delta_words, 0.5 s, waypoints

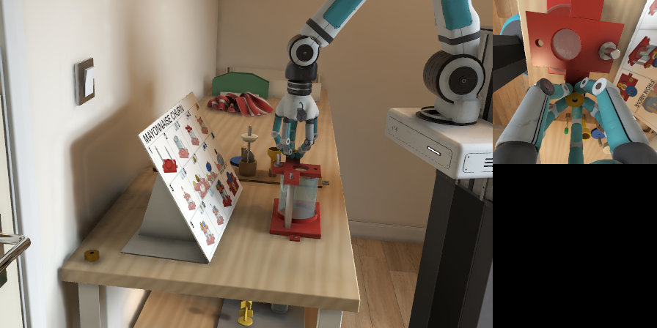R 143 429 1318, 0 100 0, -59 0 81, 23, tips 0 -19 146, 17 -10 146, 9 17 146, -8 18 146, -20 -2 146. Base. Camera 1433, 2 34 94, 100 -5 0

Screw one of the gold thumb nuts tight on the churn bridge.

R up 1 near 1 cw 1 close 13t500500500i500502500m498501500r498500501l509486498
